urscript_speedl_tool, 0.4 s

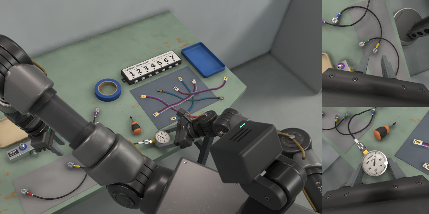R 76 1097 712, -76 65 9, 16 5 99, 62. L -280 998 600, 37 93 1, 3 0 -100, 32. Camera 1124, 5 78 62, 100 -6 0

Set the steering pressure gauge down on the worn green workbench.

speedl(in_tool([-0.013, 0.003, 0.008, 0.00, 0.00, 0.00]), a=5) # right
rq_move(135) # right
speedl(in_tool([0.000, 0.000, 0.000, 0.00, 0.00, 0.00]), a=5) # left
rq_move(181) # left
